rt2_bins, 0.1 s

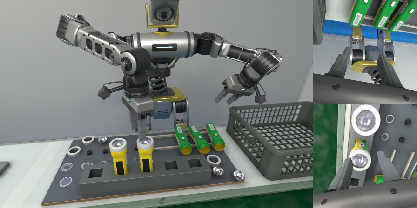R 509 -146 217, -3 -3 -100, -92 -38 5, 48. L 340 207 212, -50 -28 -82, 12 -96 26, 50. Base. Camera 957 -138 520, -89 10 -44, 12 99 -2

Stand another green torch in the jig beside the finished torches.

0 121 109 129 127 131 167 144 129 126 108 139 131 120 139 128 128 128
